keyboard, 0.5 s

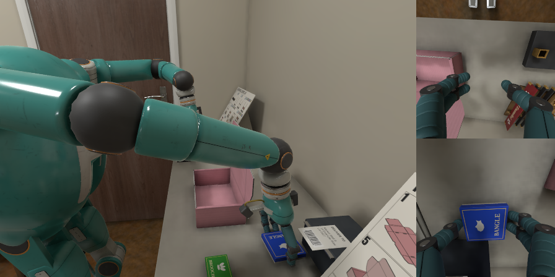R 163 407 400, 16 99 4, -18 -1 98, 76, tips 0 -48 145, 12 46 146, -12 44 146. L -50 289 782, 17 98 -6, -8 8 99, 55, tips 0 37 146, 12 -35 147, -12 -36 146. Base. Camera 425, -1 33 94, 100 2 0

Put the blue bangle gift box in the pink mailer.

R> x21 thumb 0 14 -1 index 0 -9 0 middle 0 -13 -1 L> x1
